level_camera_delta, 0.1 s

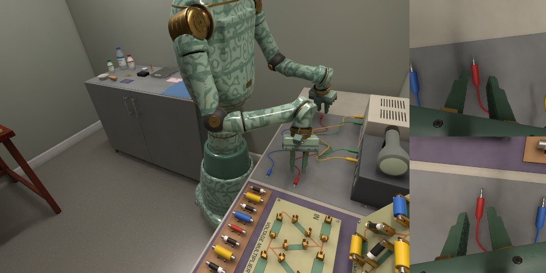R 266 587 605, -7 94 -33, -98 1 22, 26. L 518 590 1005, 27 94 22, 62 1 -79, 26. Base. Camera 641, -6 56 83, 99 11 0

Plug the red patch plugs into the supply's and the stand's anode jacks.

R497509497500516501500 L499507502500485500500 B500500500
